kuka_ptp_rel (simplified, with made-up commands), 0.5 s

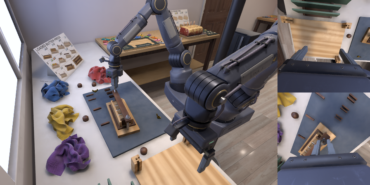R joints -7 26 -18 101 -9 46 48, 474 -271 957, 10 8 -99, -78 -61 -12, 21. L joints -1 19 -7 87 -18 73 0, 471 310 1065, 0 0 -100, 0 -100 0, 110. Torso joints 528. Base. Camera 743 493 1486, -40 -71 -58, -88 48 2

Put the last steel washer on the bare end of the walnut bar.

R: PTP_REL {A1 0.26, A2 0.52, A3 0.02, A4 0.18, A5 0.11, A6 -0.73, A7 -0.14}
R: GRIP(0.0)
